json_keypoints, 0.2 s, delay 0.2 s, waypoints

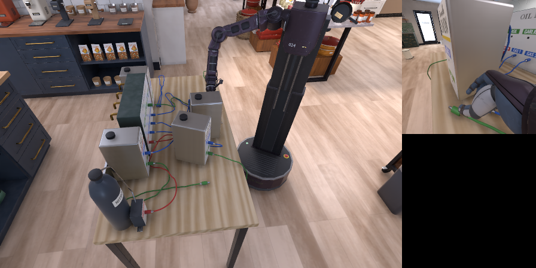R 383 -356 952, 18 63 -75, 97 -24 3, 15, tips 13 20 104, 13 59 105, 5 36 62, -8 34 56, -18 33 50. Base. Camera 1402 40 1830, -63 -31 -71, -44 90 0
{"arm": {"points": [361.5, -432.1, 1042.8, 366.0, -352.2, 951.7, 399.8, -360.6, 952.7], "thumb": [12.8, 19.9, 104.5], "index": [13.1, 58.6, 104.9], "middle": [5.1, 36.3, 62.2], "ring": [-8.4, 33.7, 55.7], "little": [-17.6, 33.2, 49.5]}, "base": [0.0, 0.0, 0.000]}

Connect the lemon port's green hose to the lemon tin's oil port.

{"arm": {"points": [360.4, -432.4, 1024.3, 364.0, -351.6, 933.8, 398.7, -360.4, 934.5], "thumb": [12.7, 20.1, 104.4], "index": [13.0, 58.4, 104.9], "middle": [5.0, 36.4, 61.6], "ring": [-8.5, 33.7, 55.4], "little": [-18.4, 33.3, 48.5]}, "base": [-0.1, -0.1, 0.000]}
